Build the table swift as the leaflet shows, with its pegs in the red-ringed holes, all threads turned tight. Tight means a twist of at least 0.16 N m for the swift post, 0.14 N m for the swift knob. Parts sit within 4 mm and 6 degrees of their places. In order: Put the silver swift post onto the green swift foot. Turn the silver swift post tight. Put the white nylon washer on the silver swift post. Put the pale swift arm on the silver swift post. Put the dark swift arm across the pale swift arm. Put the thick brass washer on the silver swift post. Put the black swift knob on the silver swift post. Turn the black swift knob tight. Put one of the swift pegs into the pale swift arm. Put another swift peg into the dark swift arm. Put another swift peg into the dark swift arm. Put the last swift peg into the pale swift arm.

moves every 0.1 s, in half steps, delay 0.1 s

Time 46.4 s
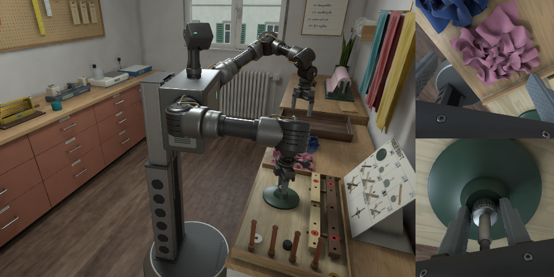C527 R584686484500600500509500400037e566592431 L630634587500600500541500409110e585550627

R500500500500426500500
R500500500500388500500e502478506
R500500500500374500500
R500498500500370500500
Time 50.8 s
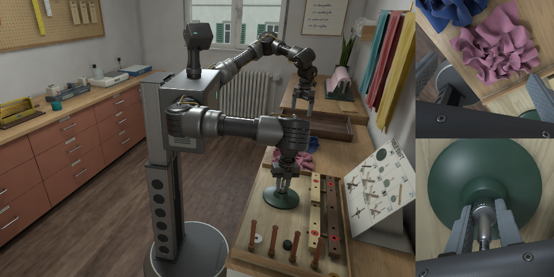C527 R584686484500600500599500488026e566591432 L630634587500600500541500409110e585550627

R500498502500628500500e502490502
R500498502500626500500
R500498502500626500500
R500498502500600500500
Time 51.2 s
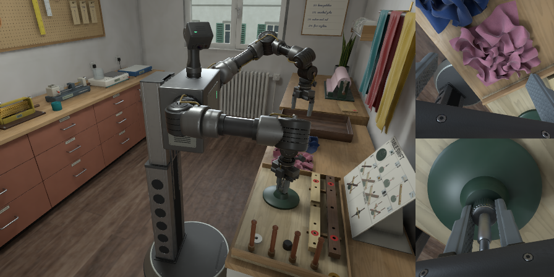C527 R584686484500600500552500415026e566592431 L630634587500600500541500409110e585550627

R500498500500556500500
hold
hold
hold
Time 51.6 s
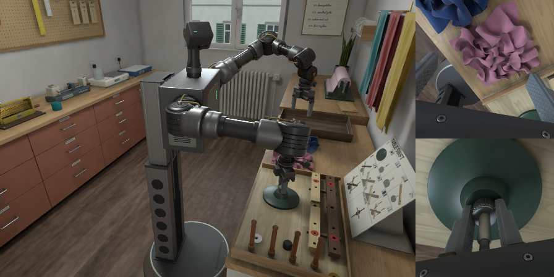C527 R584686484500600500509500400026e565595431 L630634587500600500541500409110e585550627

R500498500500500500511
hold
hold
hold
R500500500500492500500e502494502
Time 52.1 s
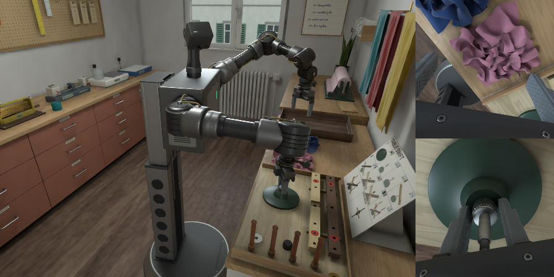C527 R584686484500600500509500400038e565595431 L630634587500600500541500409110e585550627

R500500500500450500500e503470512
R500500500500404500500
R500498500500378500500e503468512
R498498502500374500500
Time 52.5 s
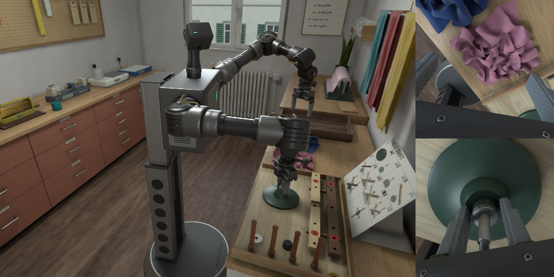C527 R584686484500600500541500409037e566590432 L630635587500600500541500409110e585550627

R500500500500372500500
R500500500500370500500
R500500500500372500500
R498500500500374500500
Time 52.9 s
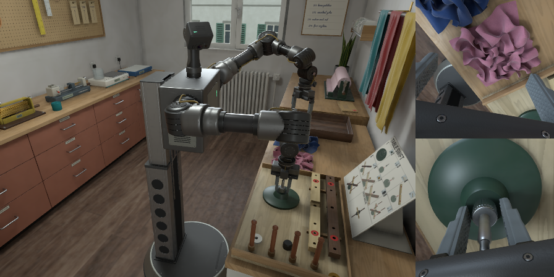C527 R584686484500600500597500475037e566586434 L630634587500600500541500409110e585550627

R500500500500374500500
R500500500500370500500e503474516
R500498500500372500500
R500498498500372500500
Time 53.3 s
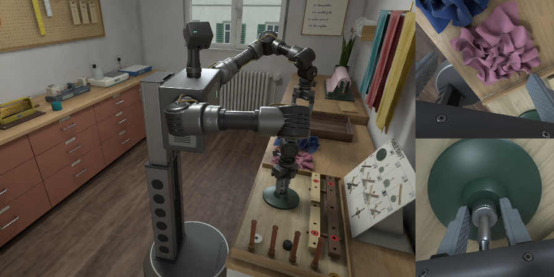C527 R584686484500600500580500560037e567582436 L630634587500600500541500409110e585550627

R498500500500374500500e501476516
R500500500500374498500
R500498500502372500500
R500498500502372500500
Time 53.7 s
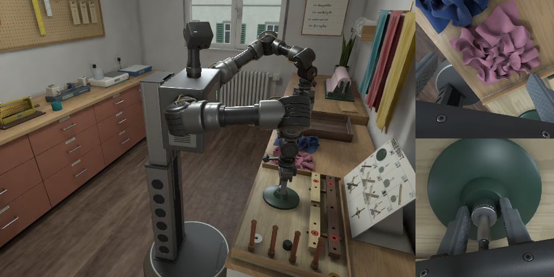C527 R584686484500600500503500600037e567577439 L630635587500600500541500409110e585550627

R500500500500372500500e500502498
R500500498500372500500
R500500498500372500500e500508496
R500500500500372500500
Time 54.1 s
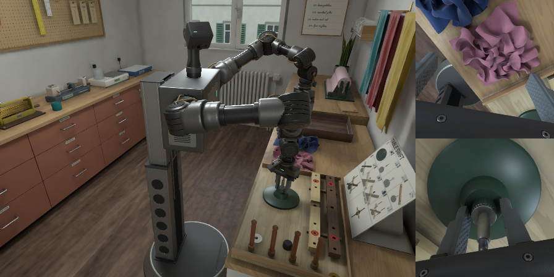C527 R584686484500600500424500565037e567576440 L630634587500600500541500409110e585550627

R498500500500370500500e500502498
R500500502500378500463e500506498
R500500500500422500500
R500500500500468500500
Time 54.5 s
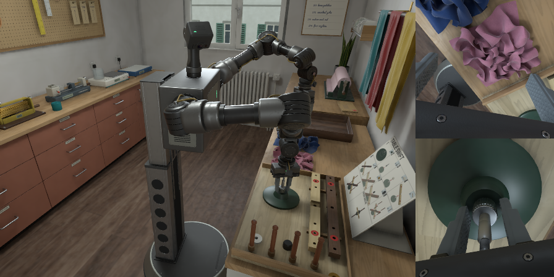C527 R584686484500600500402500483037e567576440 L630635587500600500541500409110e585550627

hold
hold
hold
R500498500500508500500
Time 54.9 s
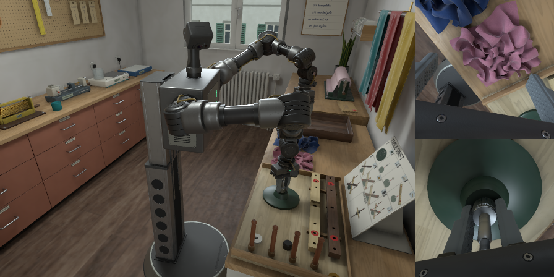C527 R584686484500600500405500469027e567577440 L630634587500600500541500409110e585550627

R500498500500550500500
R500498500500596500500
R500498500500620500500
R500498500500626500500
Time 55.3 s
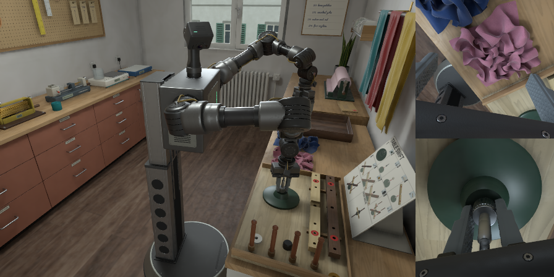C527 R584686484500600500401500513027e567579438 L630635587500600500541500409110e585550627

R500498500500628500500e499520488
R500498500500628500500
R500498500500628500500
R500498500500628500500
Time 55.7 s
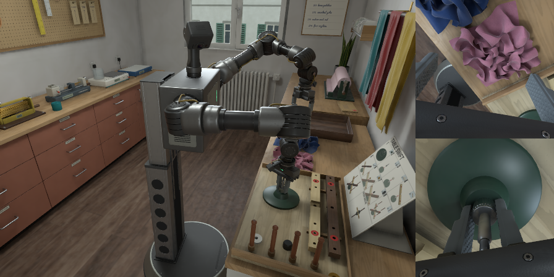C527 R584686484500600500447500585027e567583435 L630634587500600500541500409110e585549627

R498498500500630500500
R498498500500628500500e497518490
R498498500500628500500
R498498502500628500500
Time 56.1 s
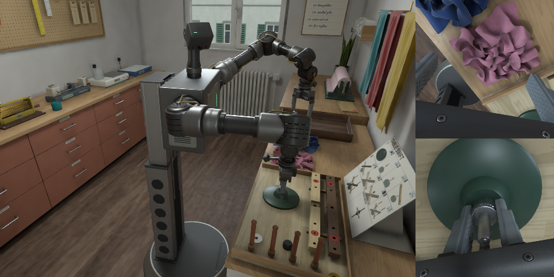C527 R584686484500600500534500594027e566589433 L630635587500600500541500409110e585550627

R498498502500626500500
R500498502500628500500e502496500
R500498502500630500500
R500498502500628500500e500500500 Le502496500
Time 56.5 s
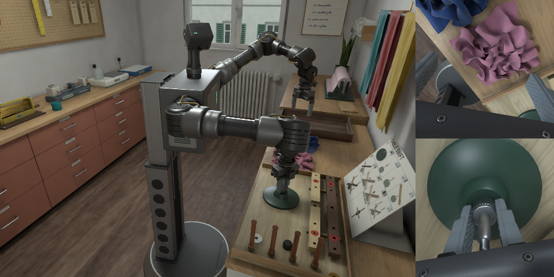C527 R584686484500600500595500532027e566592432 L630634587500600500541500409110e585550627

R500498502500628500500e500494502 Le500502500
R500498502500630500500
R500498502500628500500e500506498
R500498502500628500500e502492502
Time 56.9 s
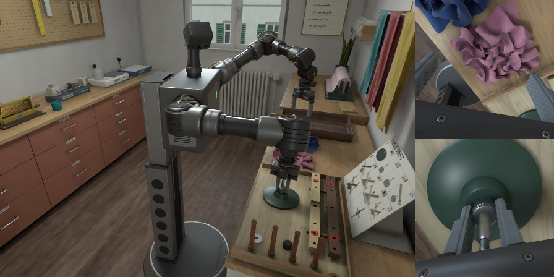C527 R584686484500600500584500445027e566592432 L630634587500600500541500409110e585550627

R500498502500626500500
R500498502500620500500e500506498
R500498500500580500500
R498498500500534500500
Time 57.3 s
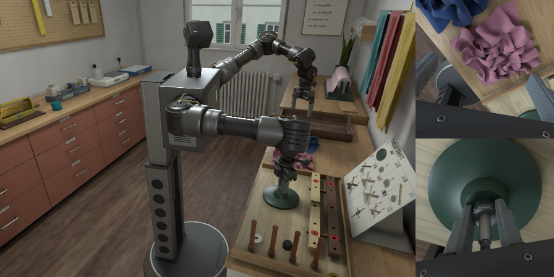C527 R584686484500600500516500401026e566592432 L630635587500600500541500409110e585549627

hold
hold
hold
R498498502500502500514
hold
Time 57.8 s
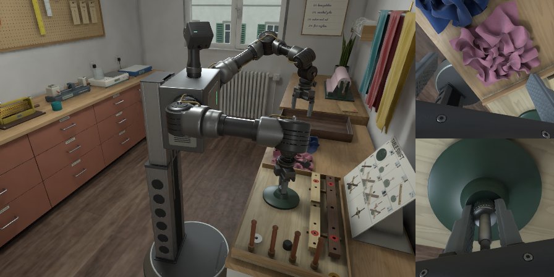C527 R584686484500600500510500400026e566593432 L630634587500600500541500409110e585550627

hold
hold
R500492498500500500516
R500478498
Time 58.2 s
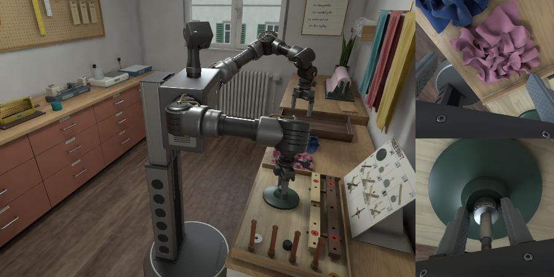C527 R584685484500600500509500400047e566593432 L630634587500600500541500409110e585550627

R498452496e496450496
R494420494e491414491
R487404481500496500500e481410481
R476406464500492500500e468410464
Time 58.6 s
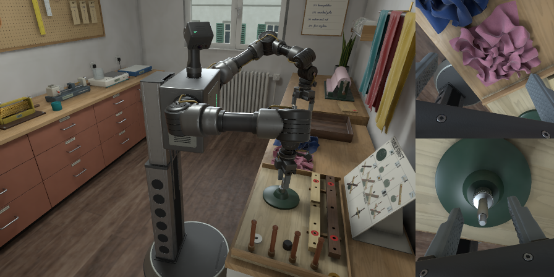C527 R583674483501600500509500400056e565583431 L630635587500600500541500409110e585550627

R463436442500486502500e457424445
R449478419500482502500e450460427
R440512404500480502500e445498409
R434532396500478502500e440520402
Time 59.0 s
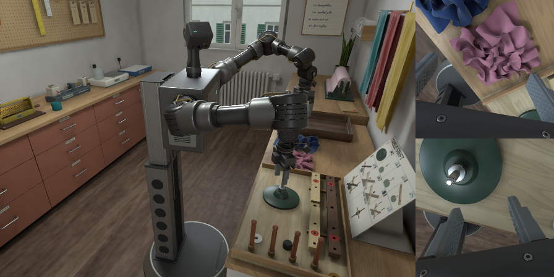C527 R575664470500600500520500402056e557569421 L630635587500600500541500409110e585550627

R432540396500476502500e434530404
R430544396500476500500e426534407
R432542398500476500500
R432542396500476500500
